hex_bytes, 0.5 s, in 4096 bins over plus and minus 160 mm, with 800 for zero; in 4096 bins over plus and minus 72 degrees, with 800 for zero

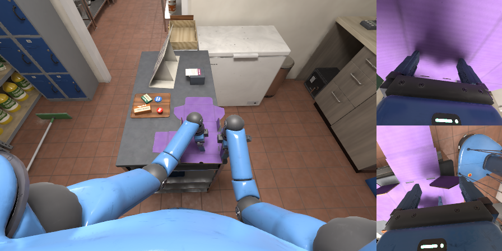R 186 754 362, -1 100 0, -2 0 -100, 94. L 84 820 431, 24 97 -1, 4 0 100, 94. Base. Camera 837, 0 83 55, 100 0 0

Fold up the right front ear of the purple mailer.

7FC75E7BC80680080000D800800800800800800000800800800
